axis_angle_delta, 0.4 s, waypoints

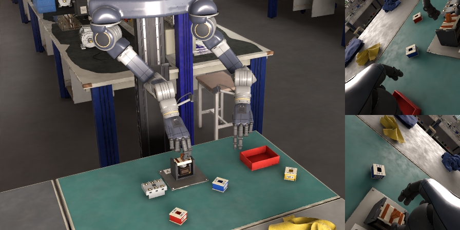R 547 -7 106, 0 0 -100, 98 18 0, 43, tips 15 19 124, 24 77 125, 6 77 125, -10 40 65, -21 39 59. L 495 228 101, 0 0 -100, -94 34 0, 96, tips 15 12 123, 24 -105 124, 6 -106 125, -10 -40 66, -22 -39 60. Base. Camera 1966 -331 975, -88 18 -44, 22 98 -3

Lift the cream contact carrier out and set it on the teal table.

right position: 0.0 0.0 -3.1; rotation: 0.57 0.38 0.73 0.1; gripper: 3.5; thumb: 0.0 0.2 0.0; index: 0.0 -0.6 0.0; middle: 0.0 -0.4 0.0; ring: 0.0 0.0 0.0; little: 0.0 0.0 0.0
left position: 0.0 0.0 0.0; thumb: 0.0 0.0 0.0; index: -0.1 0.0 0.0; middle: 0.0 0.0 0.0; ring: 0.0 0.0 0.0; little: 0.0 0.0 0.0
base: 0.0 0.0 0.0
